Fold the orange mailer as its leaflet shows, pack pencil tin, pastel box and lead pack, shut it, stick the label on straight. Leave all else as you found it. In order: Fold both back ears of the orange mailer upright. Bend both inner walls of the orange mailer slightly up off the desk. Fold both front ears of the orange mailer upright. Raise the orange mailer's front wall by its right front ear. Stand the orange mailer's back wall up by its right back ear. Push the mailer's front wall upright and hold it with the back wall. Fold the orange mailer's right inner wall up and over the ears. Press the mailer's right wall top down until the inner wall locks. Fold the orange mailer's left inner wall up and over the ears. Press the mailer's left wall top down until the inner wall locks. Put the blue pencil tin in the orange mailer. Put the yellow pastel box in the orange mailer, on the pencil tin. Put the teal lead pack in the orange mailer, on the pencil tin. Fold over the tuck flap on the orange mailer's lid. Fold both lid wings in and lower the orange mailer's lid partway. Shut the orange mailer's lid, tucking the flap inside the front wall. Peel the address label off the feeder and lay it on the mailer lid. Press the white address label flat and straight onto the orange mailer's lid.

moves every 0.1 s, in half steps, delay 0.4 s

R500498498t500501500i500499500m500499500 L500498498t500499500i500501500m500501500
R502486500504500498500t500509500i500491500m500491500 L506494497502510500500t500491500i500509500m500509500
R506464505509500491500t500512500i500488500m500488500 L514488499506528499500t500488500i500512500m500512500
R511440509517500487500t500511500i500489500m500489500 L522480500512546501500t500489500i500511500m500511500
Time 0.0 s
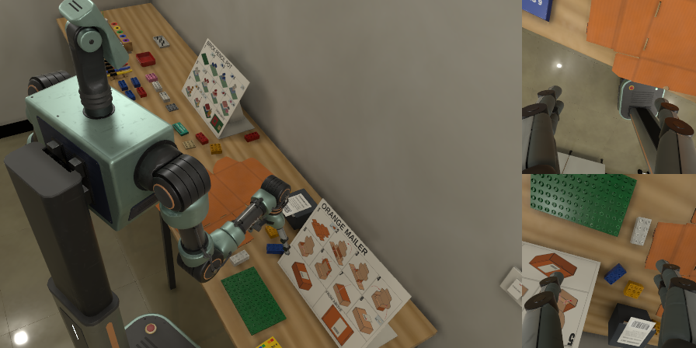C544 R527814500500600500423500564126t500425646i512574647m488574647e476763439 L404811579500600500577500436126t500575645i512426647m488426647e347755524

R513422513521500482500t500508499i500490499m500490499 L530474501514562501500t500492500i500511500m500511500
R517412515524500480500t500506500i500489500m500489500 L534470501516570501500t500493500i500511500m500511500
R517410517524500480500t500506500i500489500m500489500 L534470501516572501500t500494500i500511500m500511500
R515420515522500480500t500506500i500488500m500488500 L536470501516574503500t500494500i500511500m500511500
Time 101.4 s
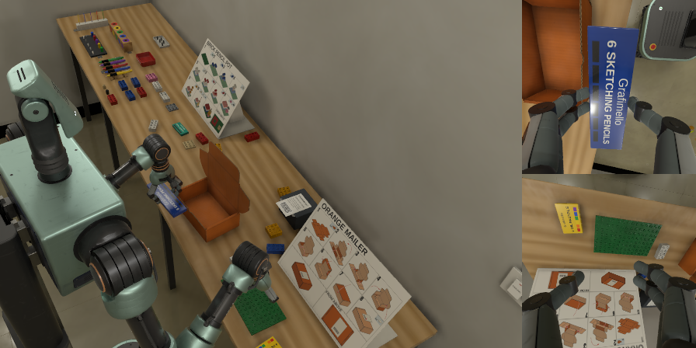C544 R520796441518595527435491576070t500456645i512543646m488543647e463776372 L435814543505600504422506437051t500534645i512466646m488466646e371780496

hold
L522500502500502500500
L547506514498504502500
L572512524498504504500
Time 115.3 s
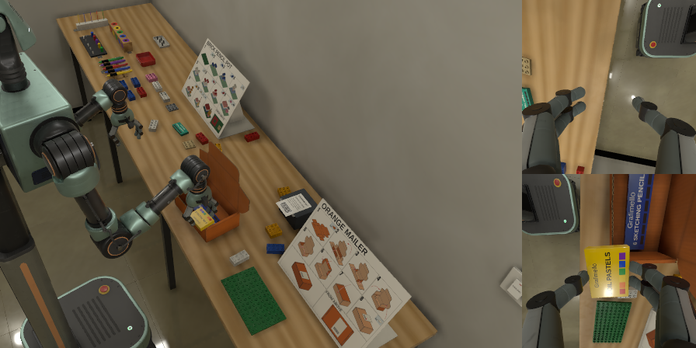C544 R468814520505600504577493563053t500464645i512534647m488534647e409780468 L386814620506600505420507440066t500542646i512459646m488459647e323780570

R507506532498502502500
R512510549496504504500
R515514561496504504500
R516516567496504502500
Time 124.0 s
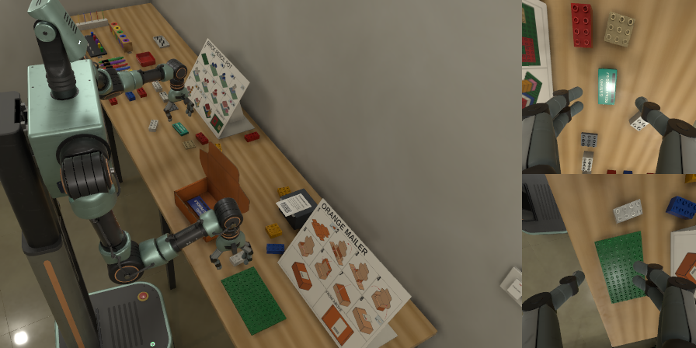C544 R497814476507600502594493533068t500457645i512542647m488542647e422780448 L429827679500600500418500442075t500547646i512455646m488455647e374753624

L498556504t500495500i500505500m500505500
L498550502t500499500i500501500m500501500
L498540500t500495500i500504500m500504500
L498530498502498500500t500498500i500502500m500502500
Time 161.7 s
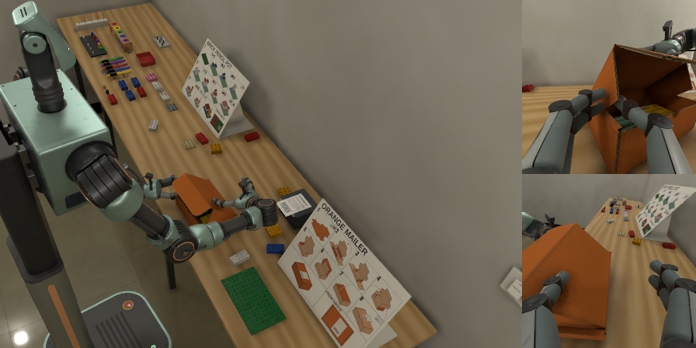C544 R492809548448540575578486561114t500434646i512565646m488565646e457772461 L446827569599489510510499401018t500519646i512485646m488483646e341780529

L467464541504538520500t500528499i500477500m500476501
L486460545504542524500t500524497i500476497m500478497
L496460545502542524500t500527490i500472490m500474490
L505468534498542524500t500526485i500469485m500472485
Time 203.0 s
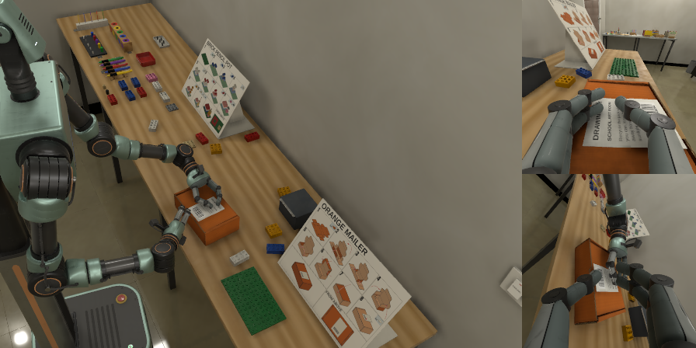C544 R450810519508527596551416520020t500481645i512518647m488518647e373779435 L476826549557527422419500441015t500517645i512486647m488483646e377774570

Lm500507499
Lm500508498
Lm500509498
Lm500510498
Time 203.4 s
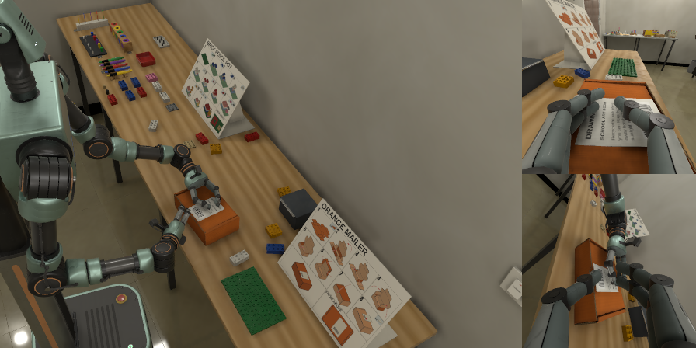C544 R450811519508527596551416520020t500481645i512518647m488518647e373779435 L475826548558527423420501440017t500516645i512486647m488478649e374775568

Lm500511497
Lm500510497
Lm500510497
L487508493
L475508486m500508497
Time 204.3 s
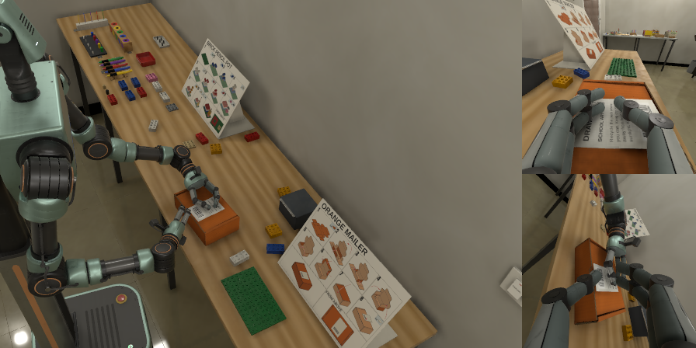C544 R451811519508527596551416520020t500481645i512518647m488518647e373779435 L474826547558527423420501440012t500516645i512486647m488487647e374776568

L447508466
L455506462m500503499
L479504464m500502499
L512504471
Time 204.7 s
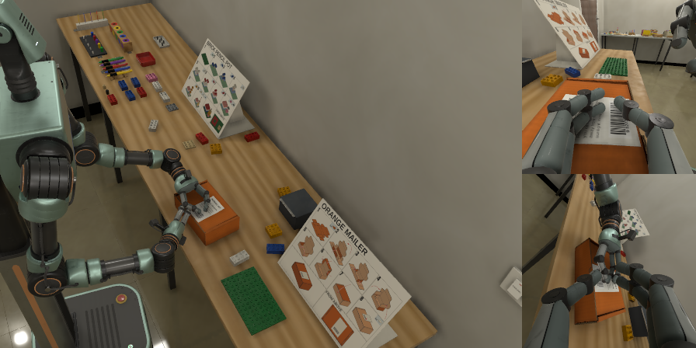C544 R450811519508527596551416519020t500481645i512518647m488518647e373779435 L465827542558527423420501440012t500516645i512486647m488488646e364779563

L535502489
L545502514m500498501
L547500530m500495503
L545500536m500492503
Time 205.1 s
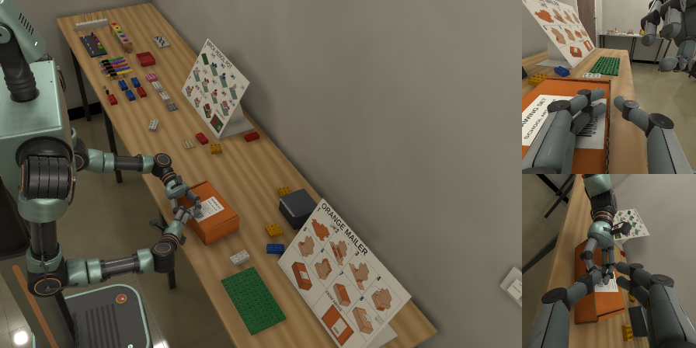C544 R450810519508527596550416520020t500481645i512518647m488518647e373779435 L459827535557527423420501440011t500516645i512486647m488490645e356781556

L545500538m500491504
R498498500 L545502536m500490504
L535502539m500490504
L520502544m500489504
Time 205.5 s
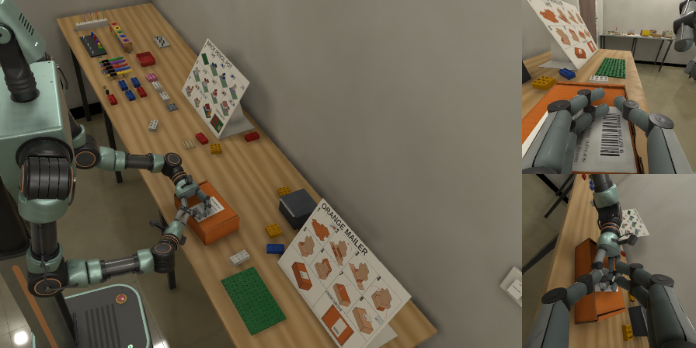C544 R451811519508527596551416519020t500481645i512518647m488518647e373779435 L469827537557527422419500441009t500516645i512486647m488493644e365779559

L498504550m500489503
L478504552
L461506539m500492502
L451506518m500495501
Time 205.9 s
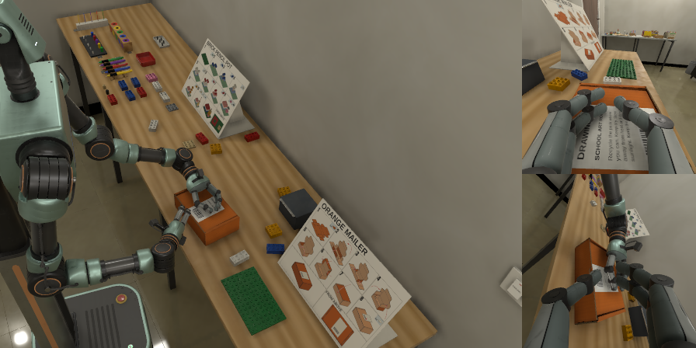C544 R450810519508527596551416519020t500481645i512518647m488518647e373779435 L477826545557527422419500441011t500516645i512486647m488490646e377775566

L445508495m500498500
L446508476m500503499
L445508467m500507498
L445508463m500510498
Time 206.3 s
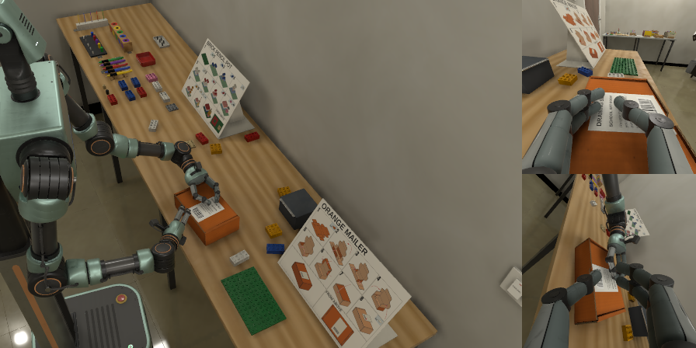C544 R451810519508527596551416519020t500481645i512518647m488518647e373779435 L473826554557527422419501441016t500516645i512486647m488479649e375775572

L447508464m500511497
L447508462m500511497
L453498470m500511497
L467480485m500509497
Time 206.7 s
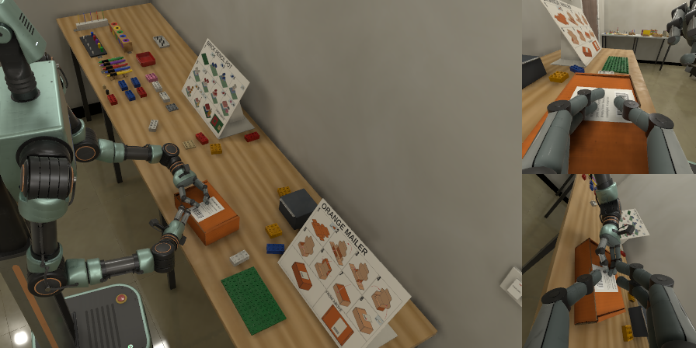C544 R450810519508527596551416520020t500481645i512518647m488518647e373779435 L463826549558527423420501440018t500516645i512486647m488476649e363779568

L490460501m500507498
L509448513m500499500
L526444524m500496501
L543440530
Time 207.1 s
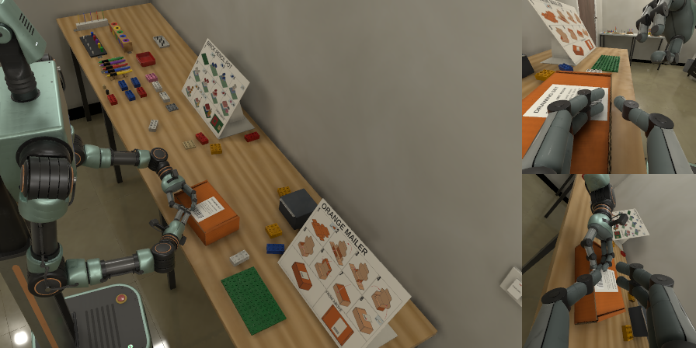C544 R450810519508527596551416519020t500481645i512518647m488518647e373779435 L453826542557528423420500440012t500516645i512486647m488487646e352781561

L551438534m500497501
L553438536
L547446534
L536456527
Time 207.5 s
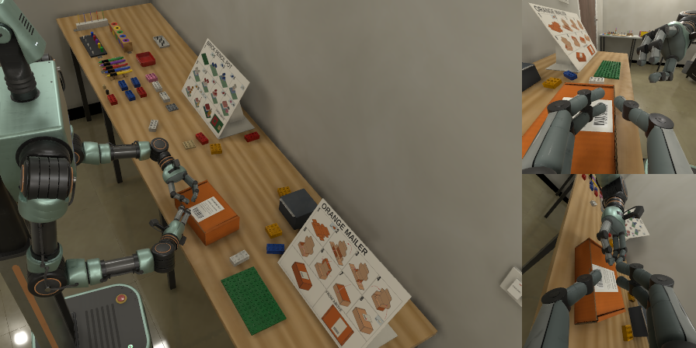C544 R450810519508527596551416520020t500481645i512518647m488518647e373779435 L457815546557528423420500441012t500516645i512486647m488488646e350781562

L521472516
L508486505
hold
hold
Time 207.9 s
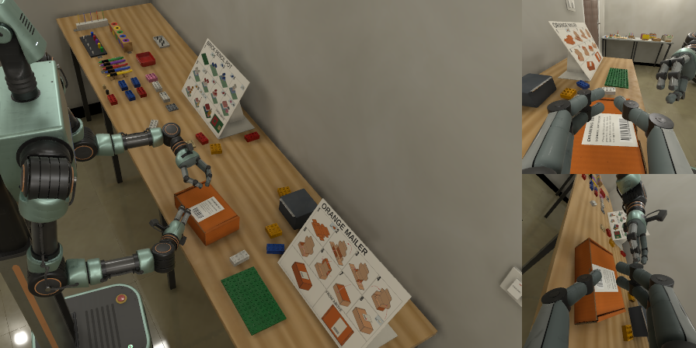C544 R451810519508527596551416520020t500481645i512518647m488518647e373779435 L468803554557528423419500441013t500516645i512486647m488486646e360779569

hold
hold
hold
R503490486t500496500i500504500m500504500 L478496506t500505500i500495500m500495500
R508480471t500488500i500513500m500513500 L453492516t500513500i500487500m500487500
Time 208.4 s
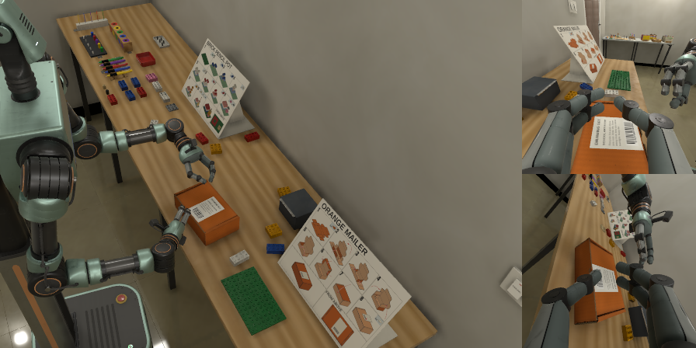C544 R450810519508527596551416520020t500481645i512518647m488518647e373779435 L470801555557528423419500441013t500516645i512486647m488486646e363778571

R510472457t500480500i500520500m500520500 L432488524t500520500i500479500m500479500
R514466449t500479500i500521500m500521500 L416484529t500524500i500476500m500475500
R515464445 L410484532t500517500m500482500
R517462442 L411484534
R517464444 L412484532
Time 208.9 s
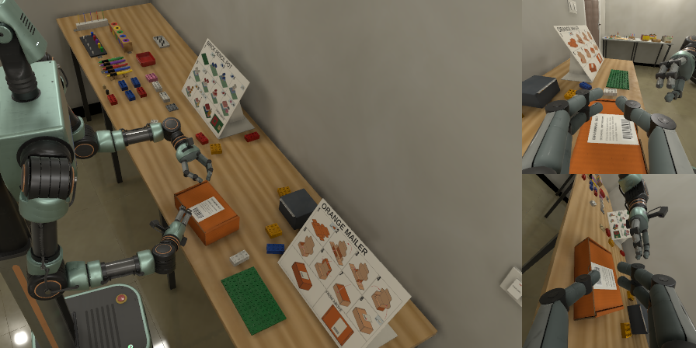C544 R452809516508527596551416520028t500477646i512522647m488522647e374778431 L466800557557528423420500441022t500520645i512481647m488482646e358779572

R517464444 L412486532i500498500
R512470455m500501500 L426488526
R507478467 L447490519
R504488482 L473494510
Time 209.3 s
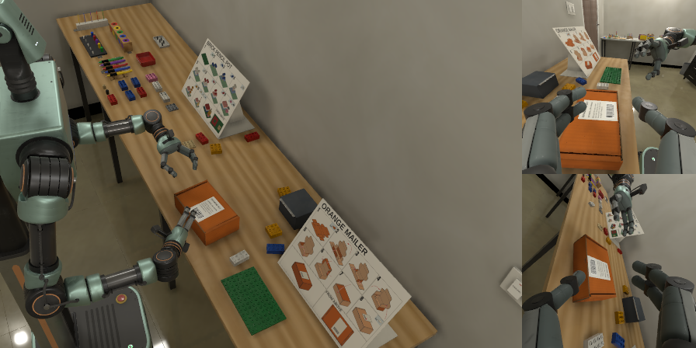C544 R455801505508527596551416520068t500457646i512541647m488541647e379774415 L447797563557528423420500440067t500543645i512459647m488459647e339777581

L490498503
hold
hold
hold
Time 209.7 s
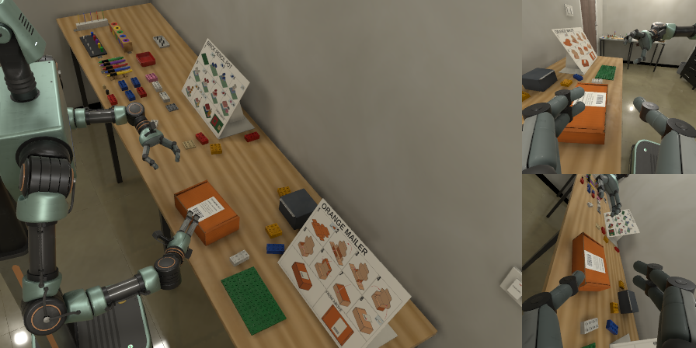C544 R458795495508527596551416520069t500456646i512542647m488542647e385766401 L431794569557528423420500441069t500544645i512457647m488458646e322769593

hold
hold
R496498498 L498500500
hold
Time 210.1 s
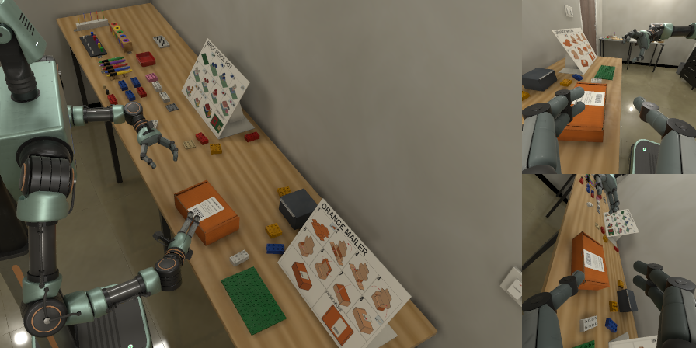C544 R459794494508527596551416520069t500456646i512542647m488543647e386766400 L430794569557528423419500441069t500544645i512457647m488457646e321768594

hold
L498498500
hold
hold
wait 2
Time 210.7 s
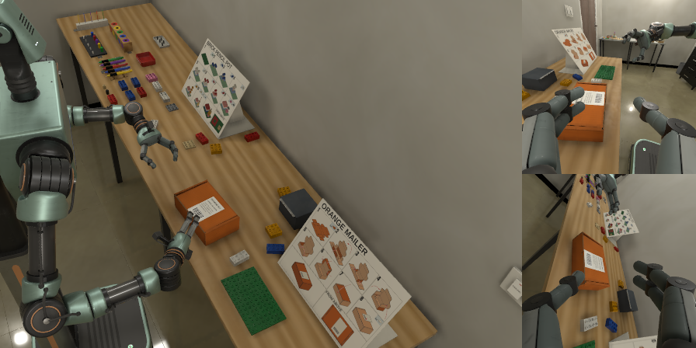C544 R459794494508527596551416520069t500456646i512542647m488543647e386765399 L430795569557528423419500441069t500544645i512457647m488457646e321769594

hold
hold
hold
hold
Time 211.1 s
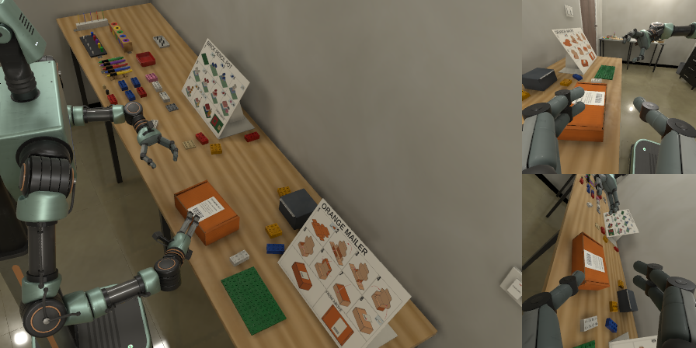C544 R459794494508527596551416520069t500456646i512542647m488543647e386765399 L430795570557528423419500441069t500544645i512457647m488457646e321768594

hold
hold
hold
hold
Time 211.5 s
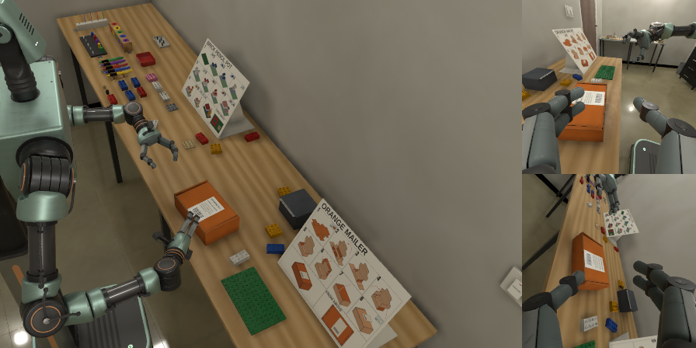C544 R459794494508527596551416520069t500456646i512542647m488543647e386765399 L430795570557528423419500441069t500544645i512457647m488457646e321768594

done
